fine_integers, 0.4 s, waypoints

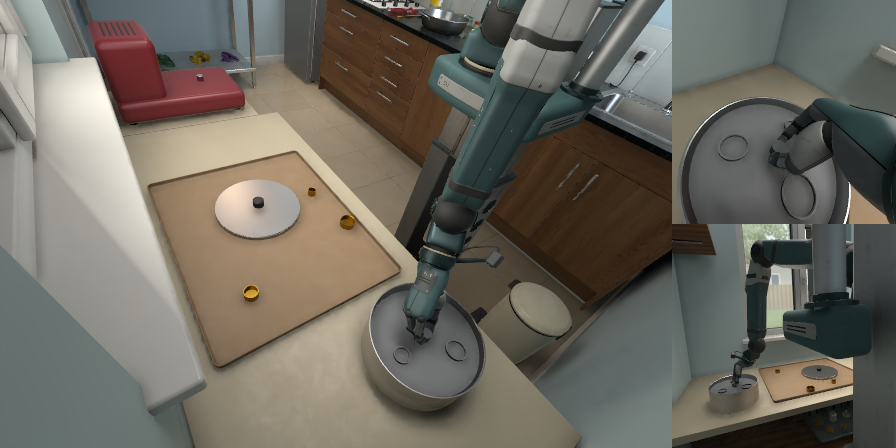R 468 353 83, -9 36 -93, 98 19 -2, 8, tips 14 30 124, 16 60 125, 7 44 63. Base. Camera 815 434 626, -46 -53 -71, -83 54 14
46792,35316,8320,-18011,-21686,-3271,758,1435,2962,12404,1564,6018,12524,677,4423,6350,0,0,0

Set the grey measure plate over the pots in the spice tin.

46799,35332,8432,-18184,-21365,-3610,0,1691,5252,11620,1944,3843,11634,669,4422,6335,41,1,8
